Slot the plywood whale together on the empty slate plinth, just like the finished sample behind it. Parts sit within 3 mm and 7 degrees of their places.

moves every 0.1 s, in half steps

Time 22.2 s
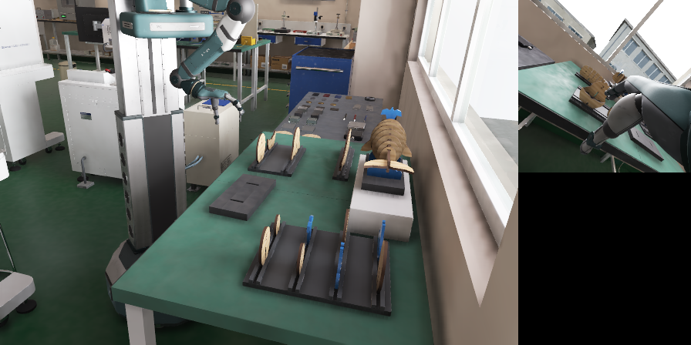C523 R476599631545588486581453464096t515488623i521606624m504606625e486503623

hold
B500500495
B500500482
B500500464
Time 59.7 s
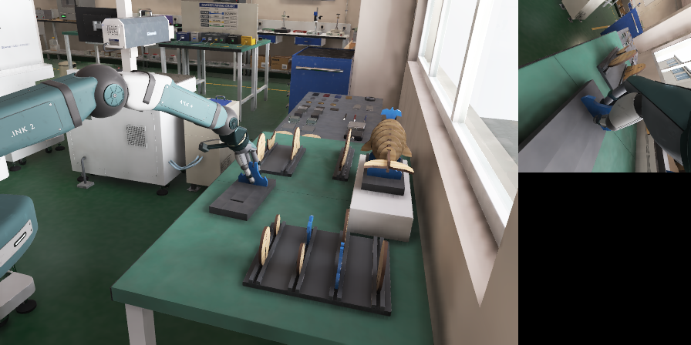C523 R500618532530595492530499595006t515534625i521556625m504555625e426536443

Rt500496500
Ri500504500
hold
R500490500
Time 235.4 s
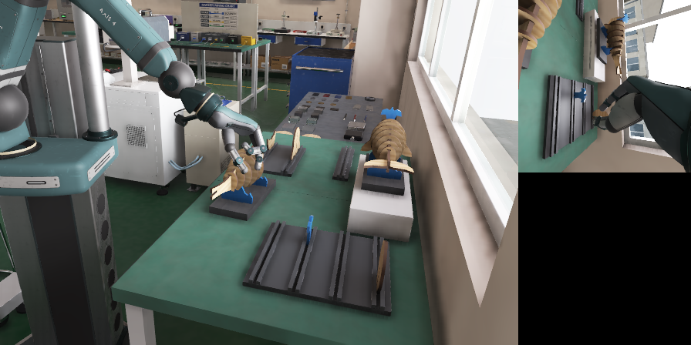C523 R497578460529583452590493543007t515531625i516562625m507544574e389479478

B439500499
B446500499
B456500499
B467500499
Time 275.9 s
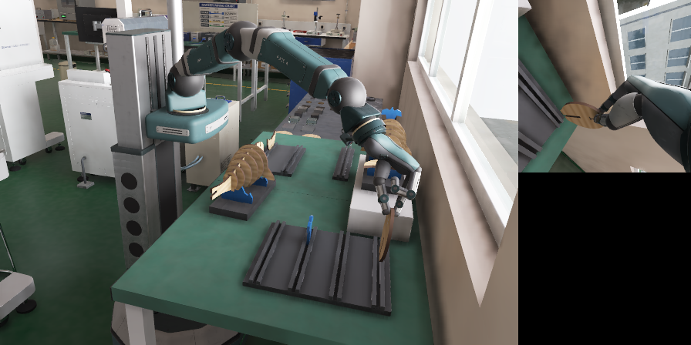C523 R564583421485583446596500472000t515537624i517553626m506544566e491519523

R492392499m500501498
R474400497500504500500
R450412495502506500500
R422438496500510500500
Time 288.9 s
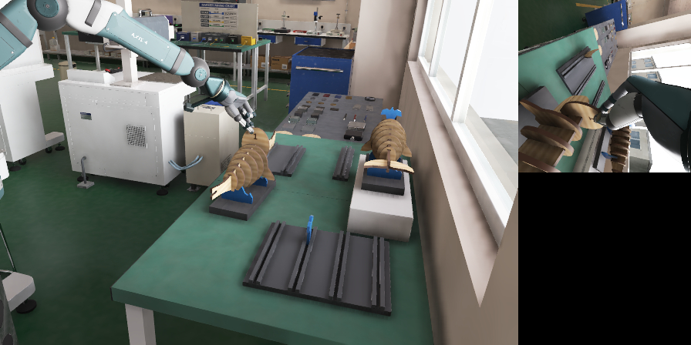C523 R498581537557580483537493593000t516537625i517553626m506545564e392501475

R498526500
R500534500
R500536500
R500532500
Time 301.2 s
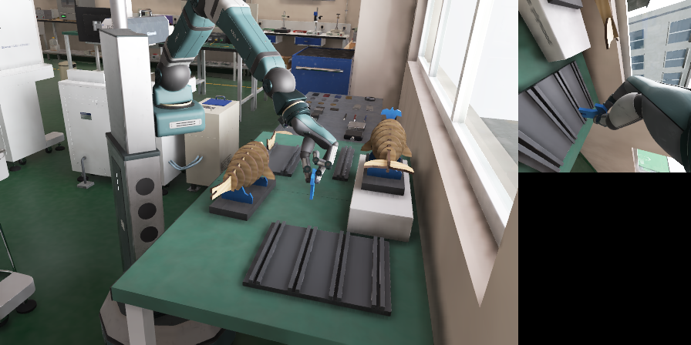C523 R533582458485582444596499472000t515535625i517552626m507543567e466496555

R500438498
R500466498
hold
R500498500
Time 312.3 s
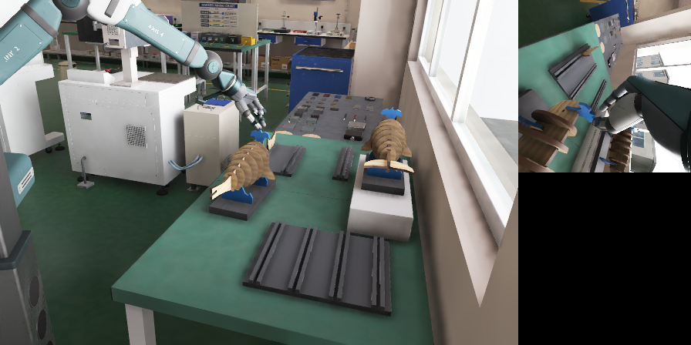C523 R504580544554581478539499592008t515530625i515563626m507543574e398496489

R500488500
hold
hold
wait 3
Rt500496501i500506501m499500504
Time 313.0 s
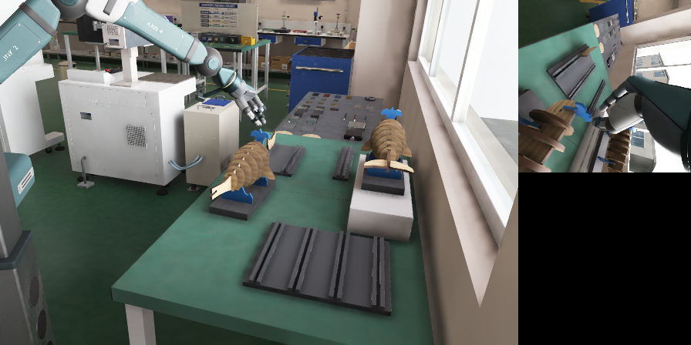C523 R504578544554581478539499592008t515530625i515563626m507543574e398496488

Rt500483502i501520502m498505522
Rt500468501i503533501m497527543
Rt500464498i503533498m499552545
Rt500472496i502523496m500553528
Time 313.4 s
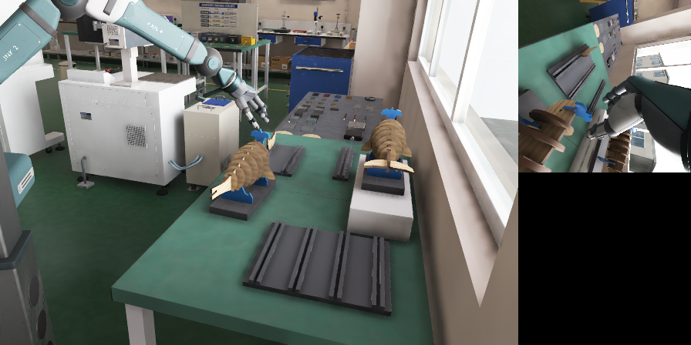C523 R504578544554581478539499592062t515503626i517594627m505565616e398496488

Ri504512497m499539509
Rm500520500
hold
hold
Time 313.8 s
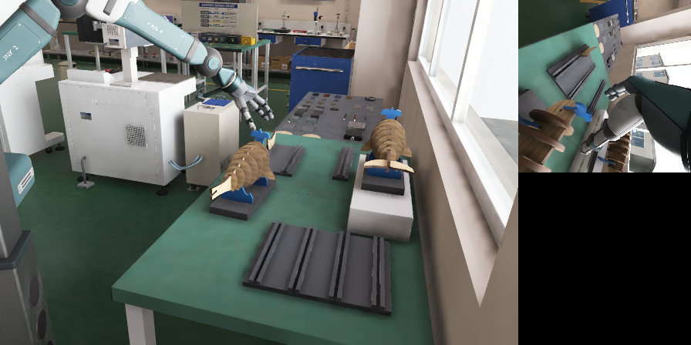C523 R504578544554581478539499592096t515488623i521606624m504606625e398496488

Rm500501500
hold
Rt500502501i500499500m500498500
R500494500504504502500t500518501i500488501m500487500
R502484500508508503500t500517501i500486501
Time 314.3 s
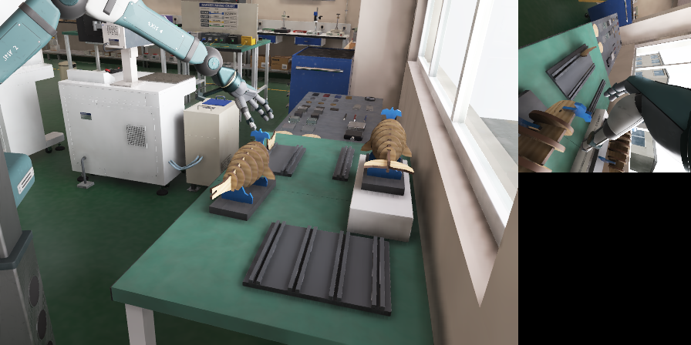C523 R504577544552582478541498591087t515497625i521598625m504599625e398496488

R506480503513514507500i500486500m500488500
R508486505519520510500t500511500i500488500m500488500
R509494507523524514500t500514500i500487500m500488500
R509496507525524515500t500514500i500487500m500488500
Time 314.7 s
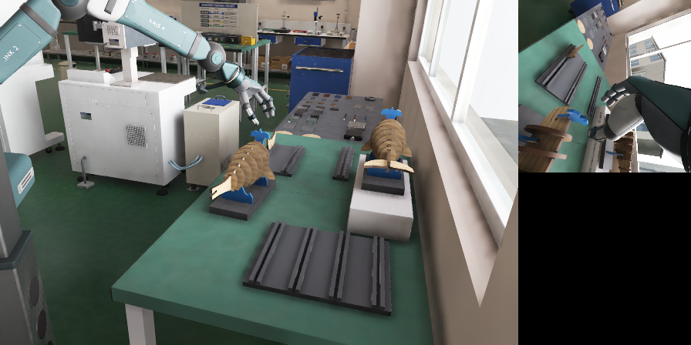C523 R505575545543589483554490584055t515513624i521582625m504584625e398496488

R510496505525526515500t500511500i500488500m500488500
R508498505525526513500t500509500i500488500m500488500
R508500505525526513500t500509500i500488500m500488500
R510500505525526513500t500509500i500490500m500488500
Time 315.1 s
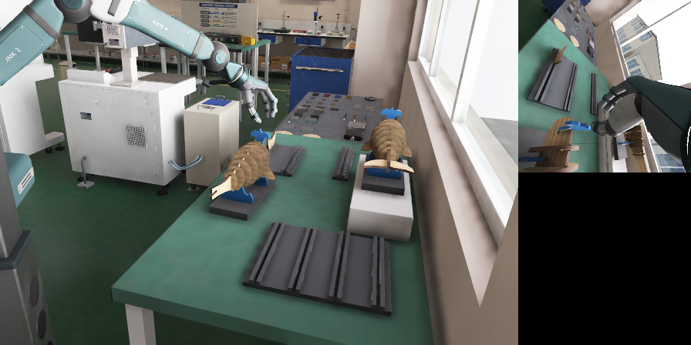C523 R507575547531595493570482570029t515525624i521567625m504570625e400498488

R510498505525526515500t500508500i500495500m500495500
R510498505525526515500t500503500i500497500m500495500
R508500505525526513500t500499500m500499500
R508500505525526513500t501503499i500496499m500497499
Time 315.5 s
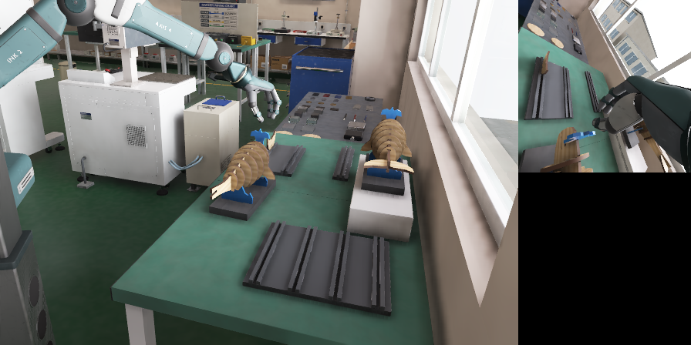C523 R508575548522597506583479552020t515529624i521563625m504564625e401499488

R508500505525526513500t501500500i500499500m499500500
R510500505525526515500t501504499i500498499m500499499
R508500505525526513500t500504499i500498500m500499500
R508500505525526513500
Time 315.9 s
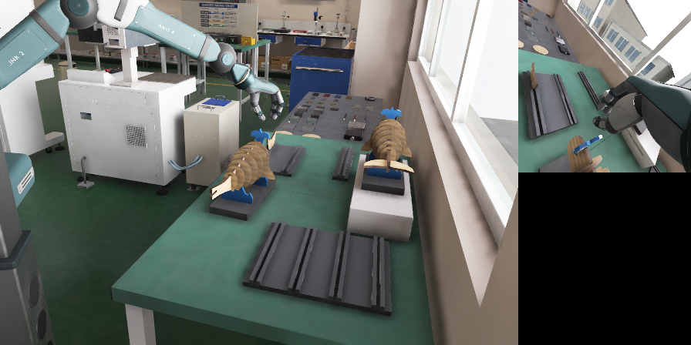C523 R509575550515597518592480534015t516532624i521561625m504563625e403501488

R508500505525526513500
R508500505525526513500t500497501i500503500
R508502505525526513500
R508502505525526513500
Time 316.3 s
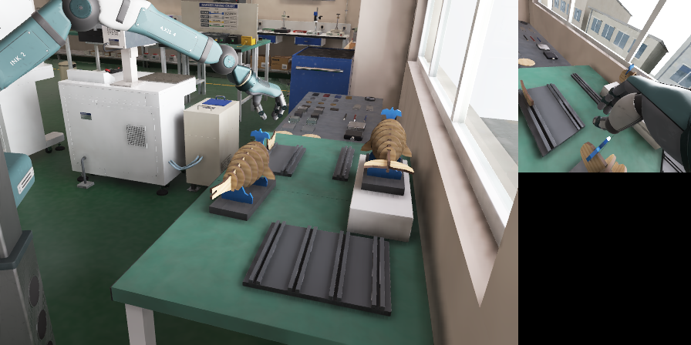C523 R511575552510593535598486511016t515531624i521562625m504563625e404502488

R508500505527526513500
R506500505527526513500
R506500505525526515500
R506502505525524515500
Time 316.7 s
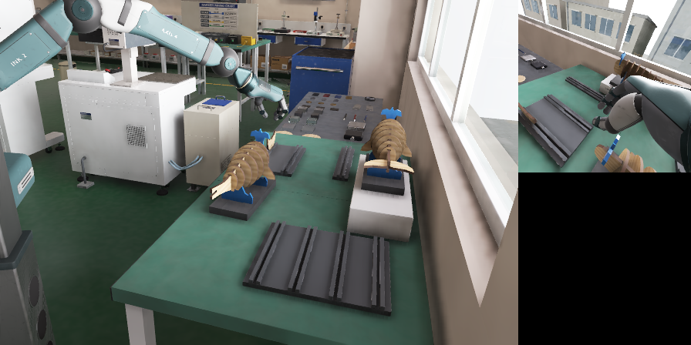C523 R512575553509586550599496490017t515531624i521563625m504563625e405503489

R508502505525526513500
R506502505525526513500
R506502505525524513500
R506502505525524513500
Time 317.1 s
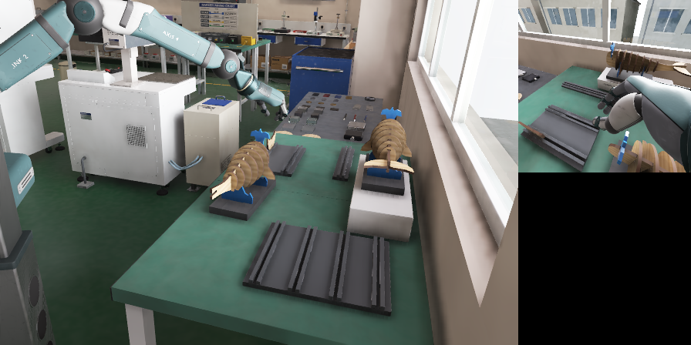C523 R513575555511577563596508473017t515531624i521563625m504563625e405504489

R506502503521520510500
R504502502515516508500
R502502502510508505500
R500500500504504502500
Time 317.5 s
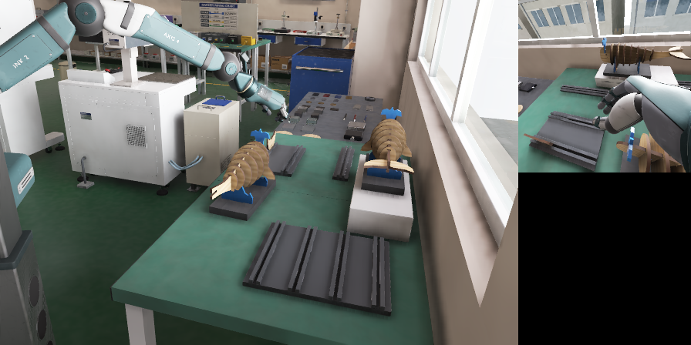C523 R514575556514571569592516465017t515531624i521563625m504563625e406504489

hold
hold
R500500500
B503500499
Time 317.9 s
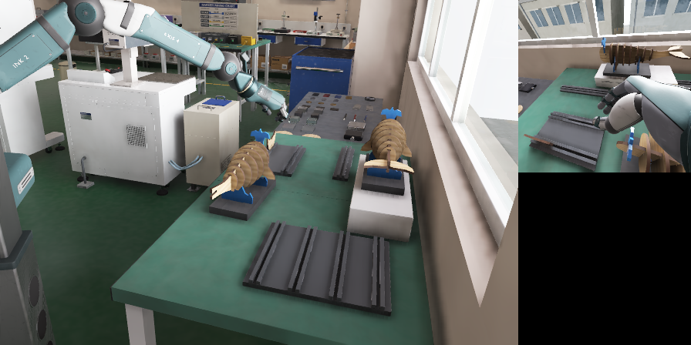C523 R514575556514571569592516465017t515531624i521563625m504563625e406504489

B512500498
B524500495
B536500493
B546500491
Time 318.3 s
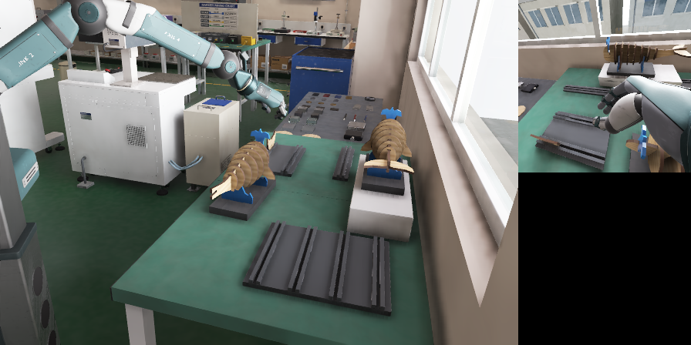C523 R514575564515571569592516463017t515531624i521563625m504563625e405504497

B555500490
B562499488
B567499486
B569499487
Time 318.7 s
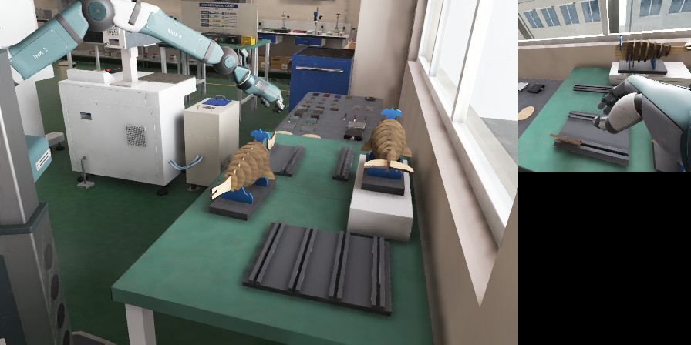C523 R513575583518571569590516460017t515531624i521563625m504563625e402504519

B569499488
B566499487
B561499488
B554500490
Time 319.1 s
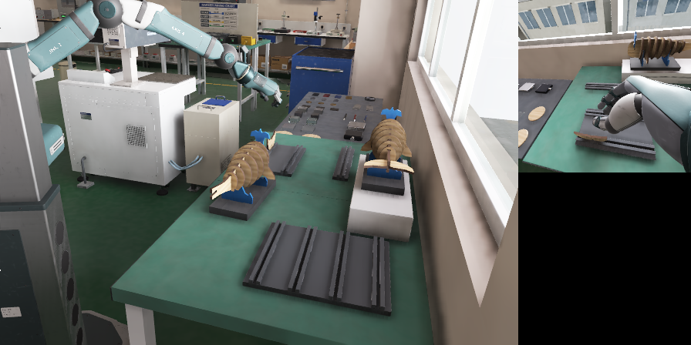C523 R514575603520571568589516457017t515531624i521563625m504563625e400504544

B546500492
B535500493
B523500495
hold
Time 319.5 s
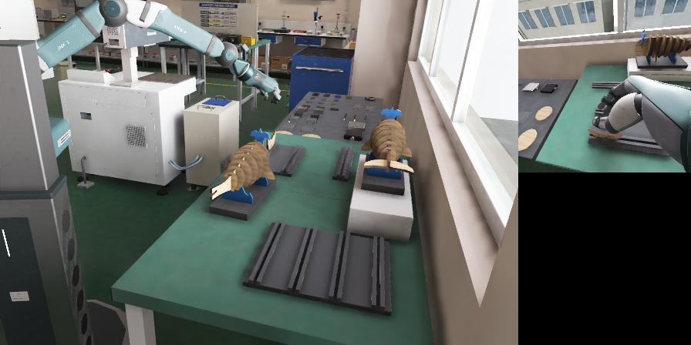C523 R514575614521571567588516456017t515531624i521563625m504563625e399504558

hold
hold
hold
hold
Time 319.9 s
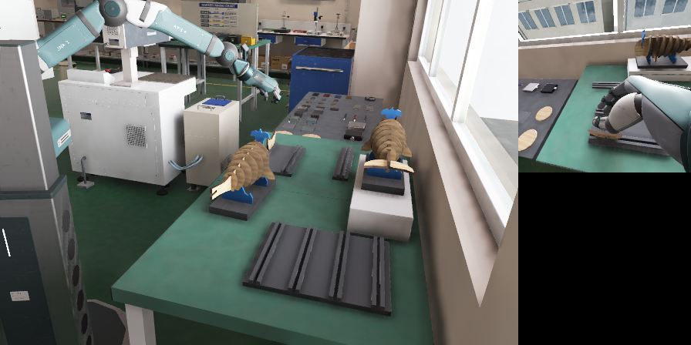C523 R514575613521571568588516456017t515531624i521563625m504563625e399504558

hold
hold
R500518498
R502542496
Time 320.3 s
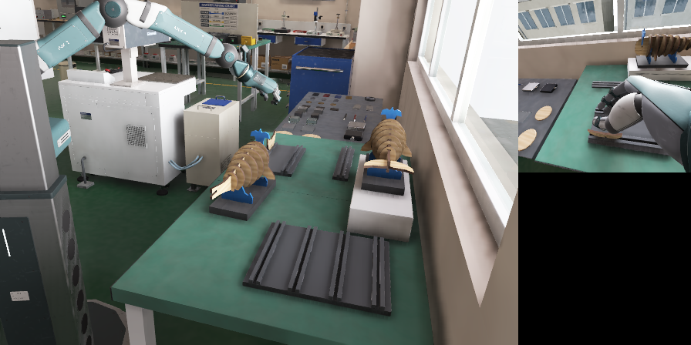C523 R514578613521571567588516456017t515531624i521563625m504563625e399505559

R505570494
R505586492
R505594490500502500500
R505594488
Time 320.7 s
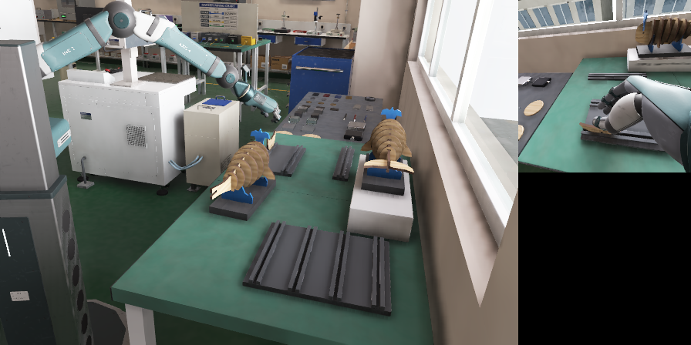C523 R515595611521571567588516455017t515531624i521563625m504563625e404512560

R505576490
R503554492498500500500
R500528496
R500512498
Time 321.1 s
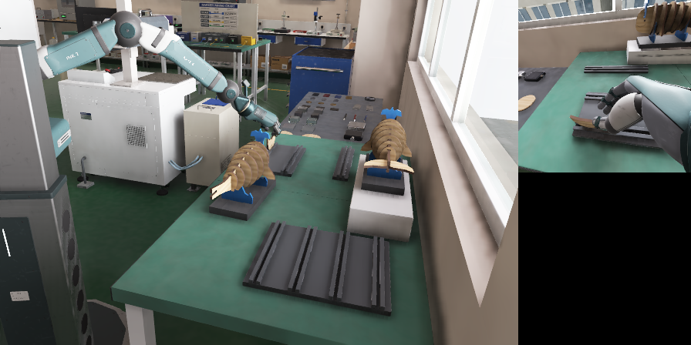C523 R515605610521571567588516455017t515531624i521563625m504563625e407518560

hold
hold
hold
R498514498
R498530498
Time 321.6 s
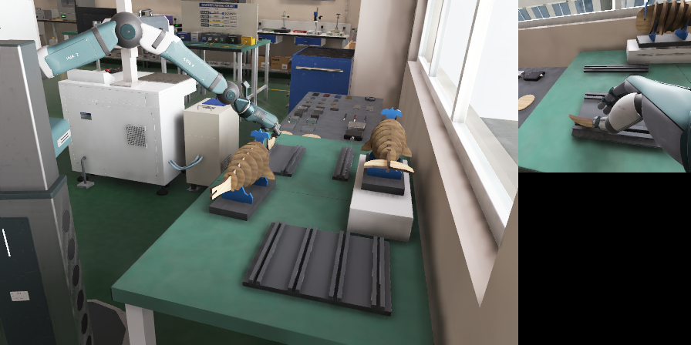C523 R515607610521572566588516455017t515531624i521563625m504563625e407519560

R500542498
R500542500
R500542500
R500538500
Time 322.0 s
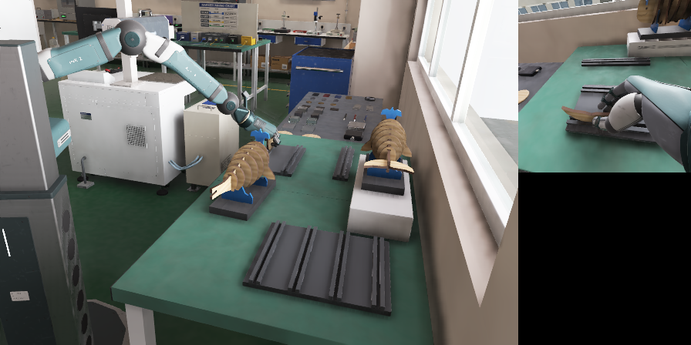C523 R515616610521572566588516455017t515531624i521563625m504563625e410524561

R500524500
Rt500505500i500497500m500496500
hold
Ri500497500m500496500
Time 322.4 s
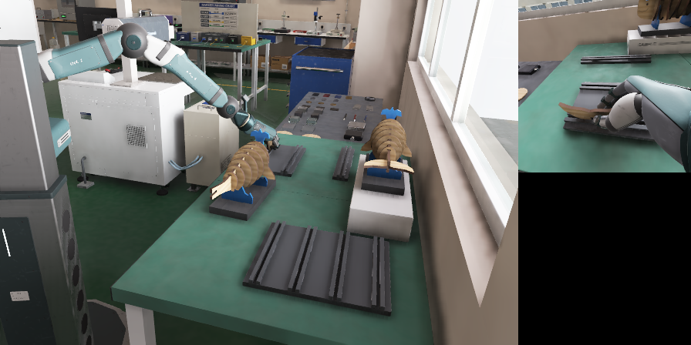C523 R515618610521572567588516455010t516535624i521560625m504559625e410526561

Rt500504500i500496500m500496500
R500500500t500504500m500496500
Ri500496500m500496500
Rt500499500i500496500m500501500
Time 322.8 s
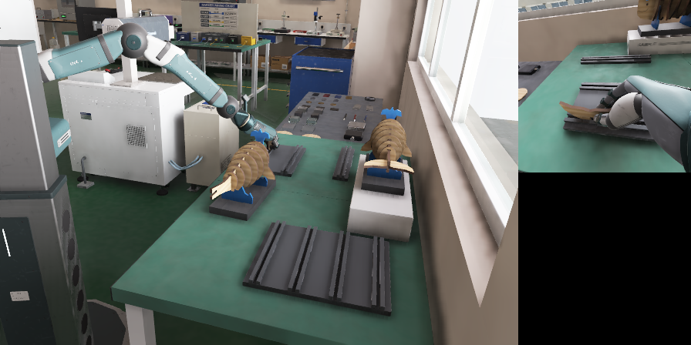C523 R515618610522571567588516455005t516537625i521556625m504557626e410526561

hold
Ri500496500
Ri500496500
Rt500505498i500499499m500498499
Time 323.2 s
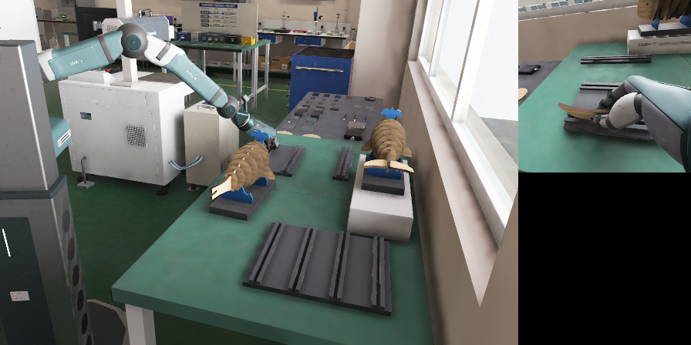C523 R515618610521572567588516455006t515535625i521553626m504558625e410526561

Rt500509498i499498499m500497499
hold
Rt501506499i499497499
R500498500i500496498
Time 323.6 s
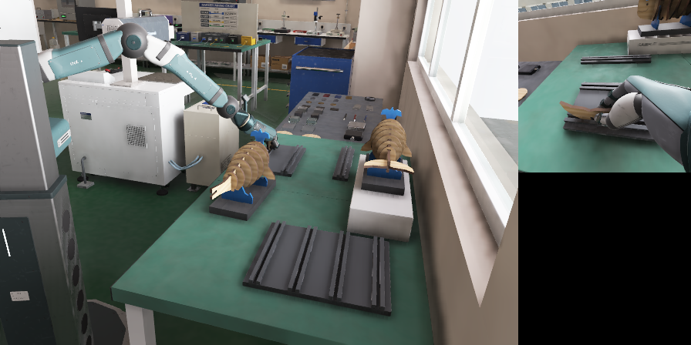C523 R515618610521571567588516455004t515538624i521554626m504558625e410526561

R500486500
R500470500
R498444500
R494428499496498500500
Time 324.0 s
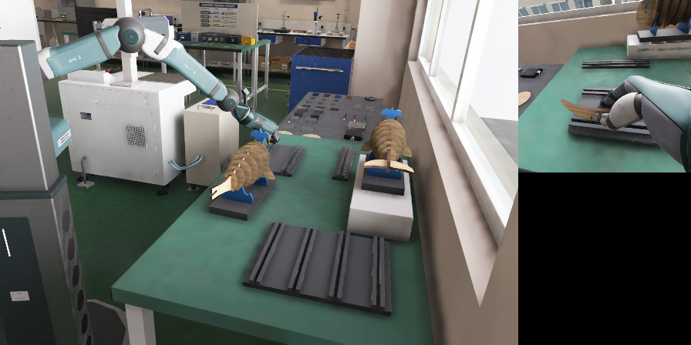C523 R515612610522571567588516455003t516538624i521554625m504557625e409522561

R479432504486484495500
R463454510473472489500
R454476513467464487500
R452490515465462486500
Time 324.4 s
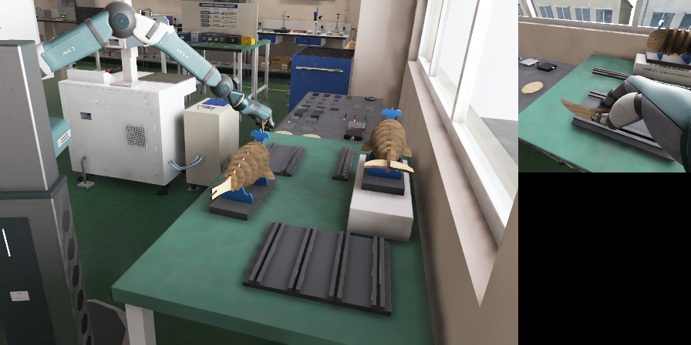C523 R508602611515581556596502471003t516538624i521554625m504557625e404512560

R450496515465462486500
R450498515465462486500
R450498513465462486500
R451498511465462484500
